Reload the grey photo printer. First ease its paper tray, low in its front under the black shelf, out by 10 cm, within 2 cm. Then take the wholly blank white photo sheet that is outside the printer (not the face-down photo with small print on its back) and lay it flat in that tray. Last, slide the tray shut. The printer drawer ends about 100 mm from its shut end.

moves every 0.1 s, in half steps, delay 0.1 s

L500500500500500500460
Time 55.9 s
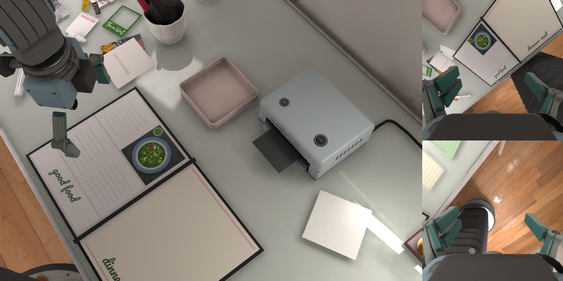C564 R463672180500600500484500401120e405627189 L439649335500600500484500401120e394579372

L511498506505504497460
L529498515512510492460
L554496528521518486460
L580494541532524479472
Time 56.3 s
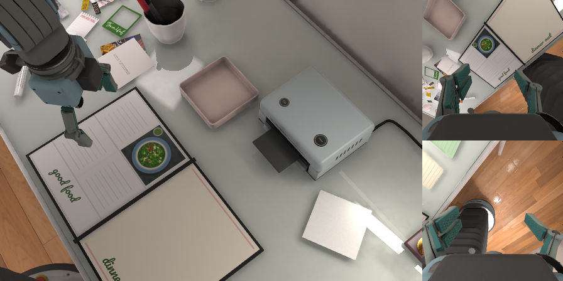C564 R463671180500600500484500401120e405627189 L448648339508599510474511404060e393594369

L599492543540530476500
L605492538545532472500
L608490525546534471500
L612486510551536469500
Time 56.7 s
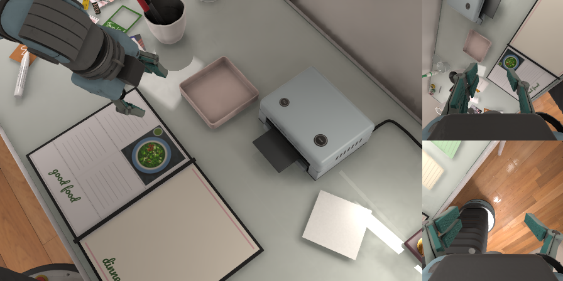C564 R463672180500600500484500401120e405627189 L471647346531589533457544421059e401617352

L611486492551534469500
L607486475549534467500
L602484461548534469500
L593484457544532471500
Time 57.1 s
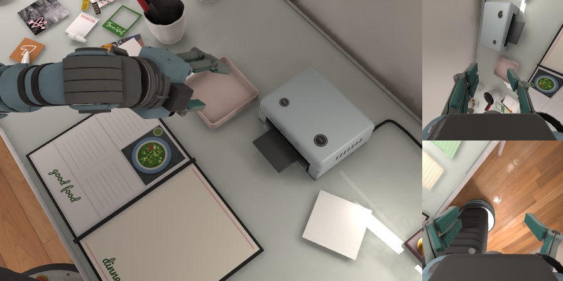C564 R463672180500600500484500401120e405627189 L494644341556567548453574452059e408630329

L574488462534526476500
L548492472522518482500
L527494486513510487500
L509498495505506494500
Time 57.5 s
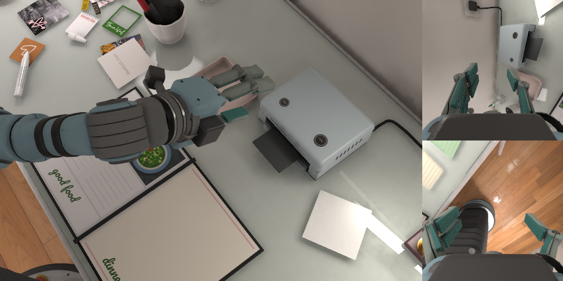C564 R463672180500600500484500401120e405627189 L503643336567554550456584468059e409633317

L501500498
hold
hold
R500504500 L500502500
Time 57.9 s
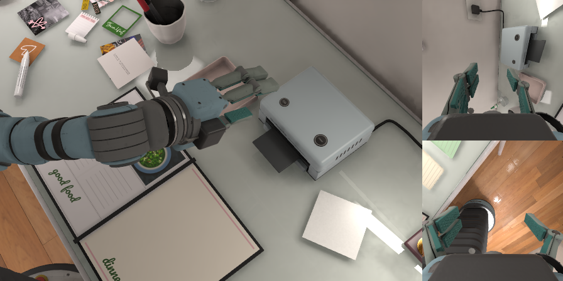C564 R463672180500600500484500401120e405627189 L503643336568553550457585469059e409634318

R500512500e500512500 L500510500e500512500
R500522500e500526500 L500524500e500526500
R498536499e500540500 L498538499e500540500
R500544500e500544500 L500544500e498544499
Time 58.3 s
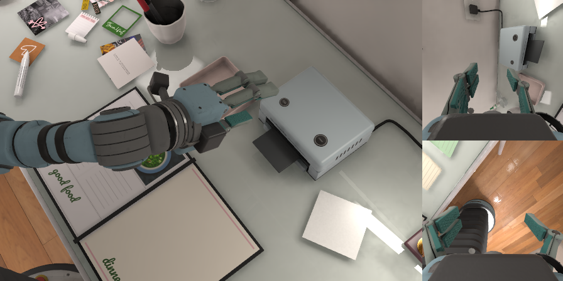C564 R463676180500600500484500401120e405631189 L503648336569553550457585469059e408638318

R500554500e497546500 L500554500e496546499
R500548500e500544500 L500548500e498544499
R500544500e500542500 L500544500e498544499
R500538500e500542500 L500538500e500542500
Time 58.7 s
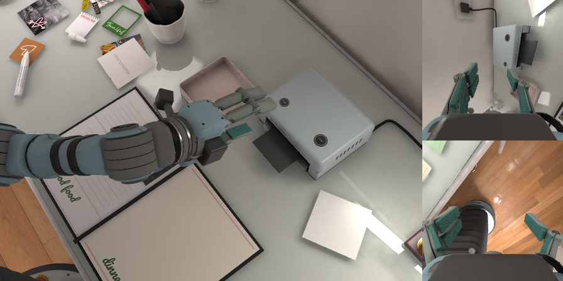C564 R463689180500600500484500401120e405641189 L503660336568553550457585469059e408648317

R500538500e500542500 L500538500e500542500
R500540500e500542500 L500538500e500542500
R500542500e500542500 L500542500e498542499
R500538500e500540500 L500538500e500540500
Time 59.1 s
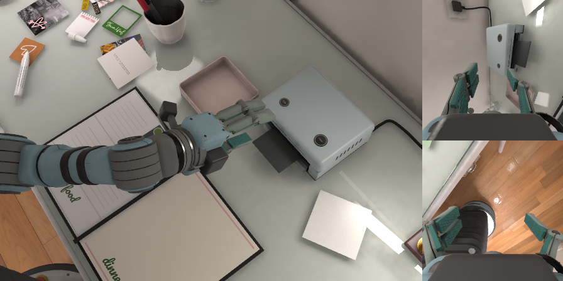C564 R463696180500600500484500401120e405650189 L503668336569553550457585469059e408657317

R500540500e500542500 L498540499e500542500
R500542500e500542500 L498540499e498542499
R500540500e500542500 L499542502e498542499
R500538500e500542500 L500540500e500542500
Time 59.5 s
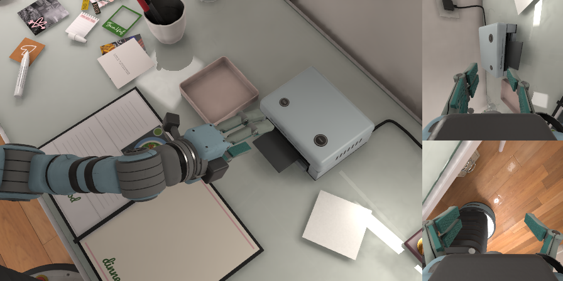C564 R463705180500600500484500401120e405659189 L503676336569553550457585469059e408666317

R500540500e500542500 L500542500e500542500
R500542500e500542500 L500540500e500542500
R500540500e500542500 L500538500e500542500
R500530500e501540498 L500530500e503540500
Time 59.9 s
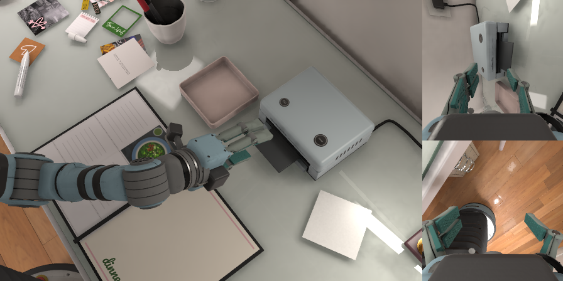C564 R463715180500600500484500401120e405668189 L503686336569553550457585469059e408675317

R500520500e501530498 L500520500e503530500
hold
hold
hold
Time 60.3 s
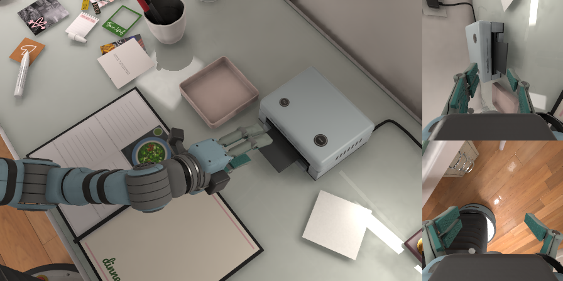C564 R463716180500600500484500401120e405672189 L503688336569553550457585469059e409679318

hold
hold
L499510517502500497460
L498518534505500494460
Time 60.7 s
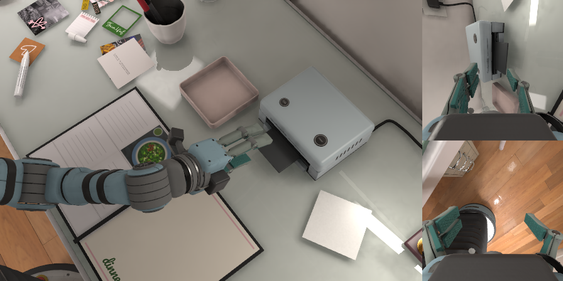C564 R463717180500600500484500401120e405672189 L503689338569552550458586470053e408679319

L496526553507500491460
L497528564507500488462
L498532567507500488500
L501534562509502489500
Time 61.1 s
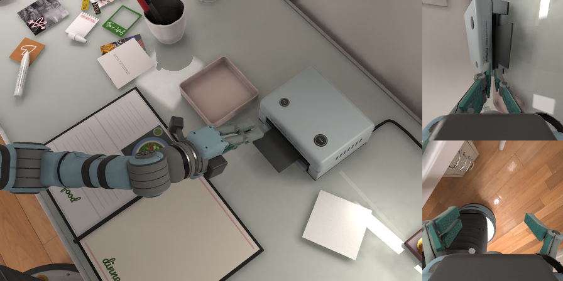C564 R463717180500600500484500401120e405672189 L503694350573544553464590474005e403678328

L514534550507500491500
L523534536506500492500
L519532521504500495500
L511526509
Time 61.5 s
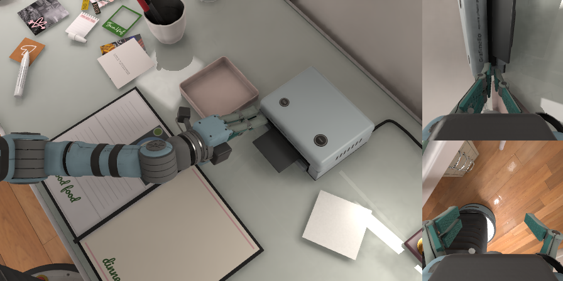C564 R463717180500600500484500401120e405672189 L507702358575538554469593478005e404677329

L503520502
L502516501
L498510499
R500500500 L495506496
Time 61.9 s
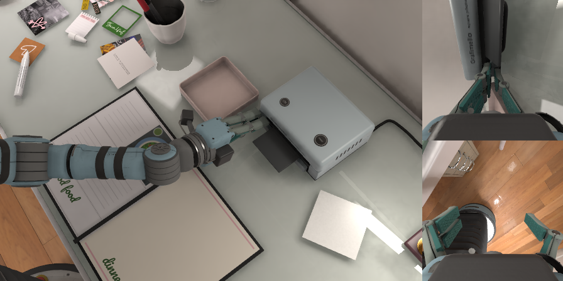C564 R463717180500600500484500401120e405672189 L507704358575537554470593478005e404677328

L489506491
L483504489
L480504487
L482504488
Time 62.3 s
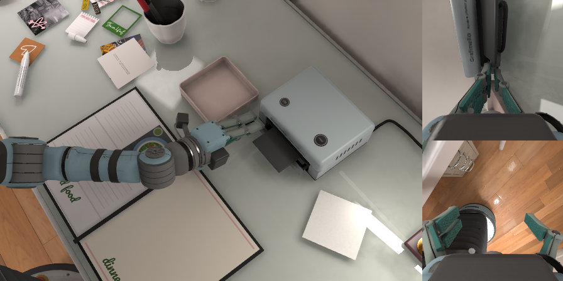C564 R463717180500600500484500401120e405672189 L504704356575537554470593478005e401678328

L489496491494500511500
L498486499487500520500
L509486507482500526500
L517494511478500531500
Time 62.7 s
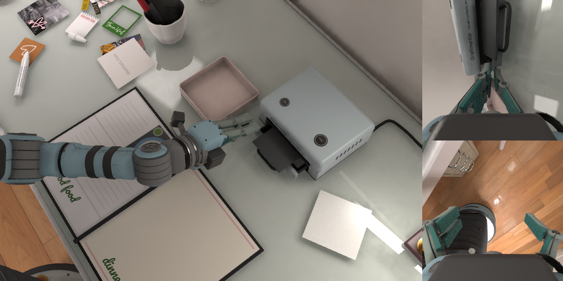C564 R463717180500600500484500401120e405672189 L503702356570550551459587471005e403676331

L515500510478500531500
L506506505479502529500
L495506496485502519500
L484502488
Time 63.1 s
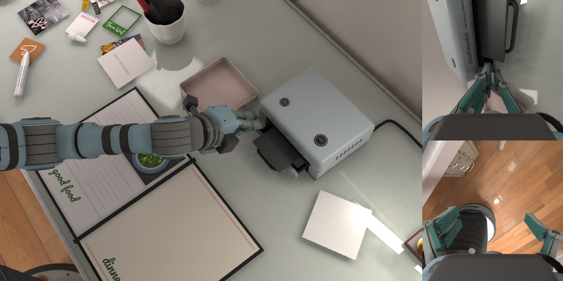C564 R463717180500600500484500401120e405672189 L505703357559569542444572460005e411670334

L475498483
L471500479
L466500475
L463502473
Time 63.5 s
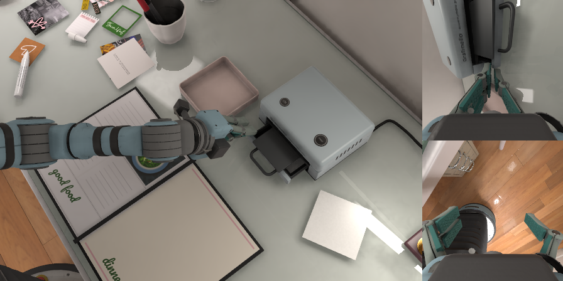C564 R463717180500600500484500401120e405672189 L498703351559569542444572460005e406673335

L463502473
L464502474
L467502477
L472504480
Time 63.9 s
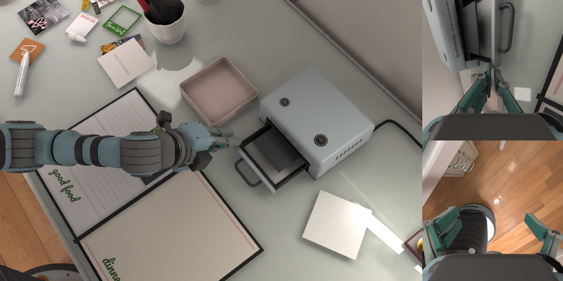C564 R463717180500600500484500401120e405672189 L490703346559569542444572460005e400676335

L480504487
L489502491
L495502496
hold
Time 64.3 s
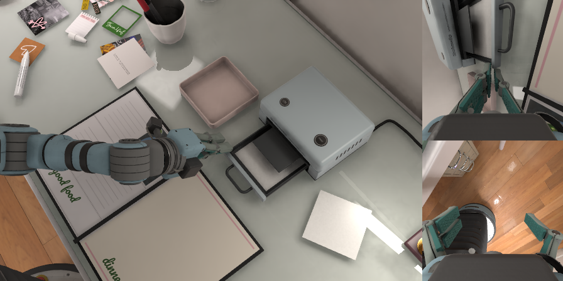C564 R463717180500600500484500401120e405672189 L488703344559569542444572460005e397677334

hold
L502484501
L504466501
L515456494500508500500
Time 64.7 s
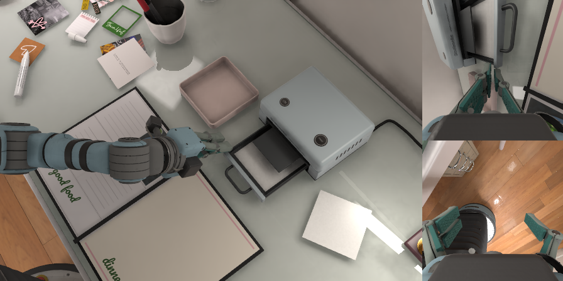C564 R463717180500600500484500401120e405672189 L489699344559570541443572460005e399676335

L528456484500518500509
L538472471502528501500
L544488461502538501500
L547498453499544502500
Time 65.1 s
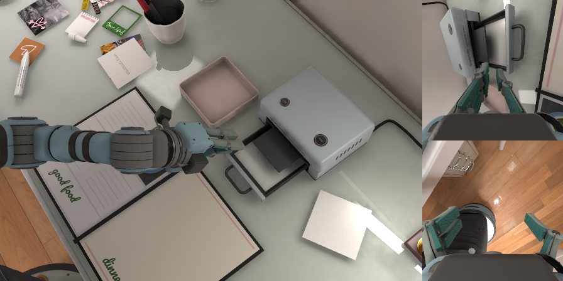C564 R463717180500600500484500401120e405672189 L497694338566570527434571475014e404673336

L549500452497546500500
L550502450498546499500
L551504449500546500500
L551506449499546502500
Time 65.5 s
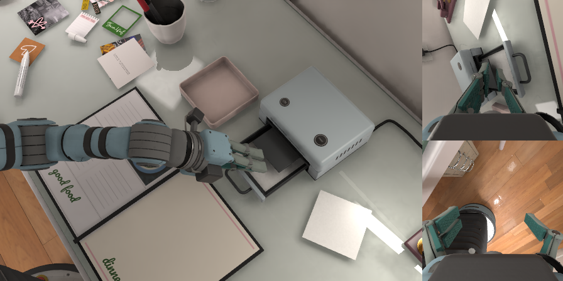C564 R463717180500600500484500401120e405672189 L507694328570571507429570494014e410672333

L548508449497546500500
L546510452498544499500
L541512458498540499500
L534512463500536500500
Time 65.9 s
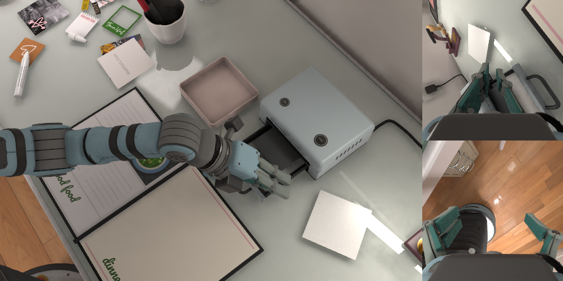C564 R463717180500600500484500401120e405672189 L518697318568572484430570517014e420668329

L531510468500530500500
L524510473500524500500
L518506481500518500500
L511504486500512500500
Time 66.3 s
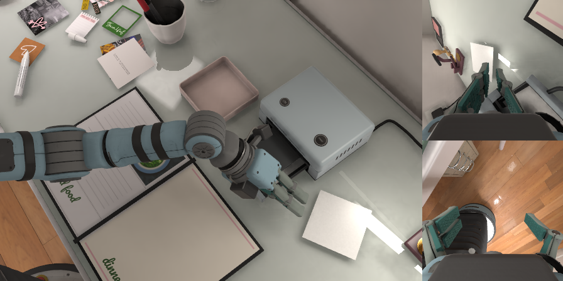C564 R463717180500600500484500401120e405672189 L523699312563572471434569530014e427664325

L506502492500506500500
L502502497
L501500498
L500500500500502500500
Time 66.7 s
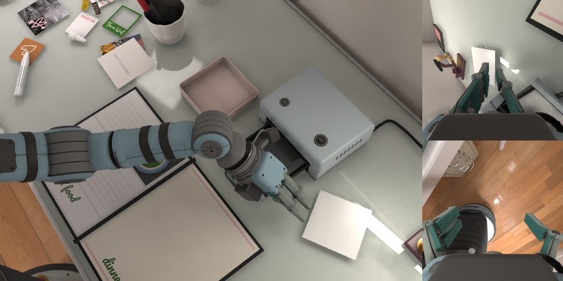C564 R463717180500600500484500401120e405672189 L524699311562572470435569531014e428663324

hold
hold
hold
L505508497
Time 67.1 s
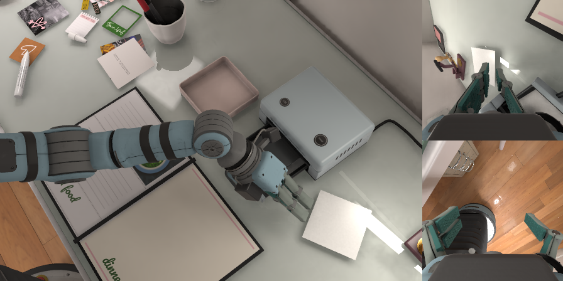C564 R463717180500600500484500401120e405672189 L524699311562572469435569532014e429662324

L511516493
L513522493
L513524493
L511520493
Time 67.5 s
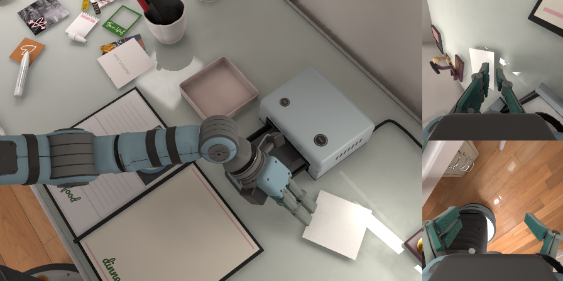C564 R463717180500600500484500401120e405672189 L527705310562572469435569532014e432660321

L509514495
L509506495
L511502493
L511502493
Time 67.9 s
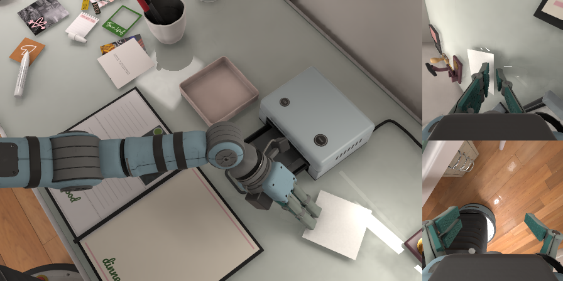C564 R463716180500600500484500401120e405672189 L529706309562572469435569532014e434658319

L511502496
L507502498
hold
hold
